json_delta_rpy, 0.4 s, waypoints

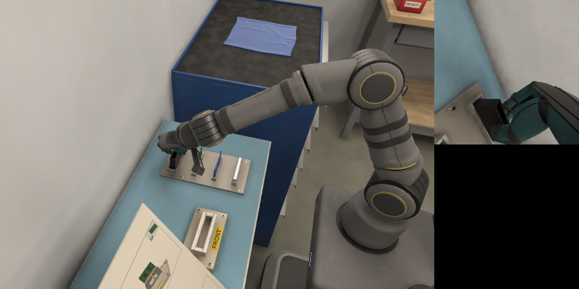R 577 -12 50, 3 -43 -90, 100 7 0, 14, tips 13 22 104, 18 49 106, 4 49 105. Camera 324 492 662, 18 -67 -72, -95 -31 4

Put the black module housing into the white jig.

{"arm": {"position": {"x": -4.7, "y": 5.3, "z": 46.7}, "rotation": {"roll": -0.4, "pitch": 0.6, "yaw": 5.6}, "grip": 0.00, "thumb": {"thumb_x": 1.1, "thumb_y": 16.5, "thumb_z": -4.9}, "index": {"index_x": -1.0, "index_y": -11.3, "index_z": -4.0}, "middle": {"middle_x": 0.0, "middle_y": -4.2, "middle_z": -1.7}}}
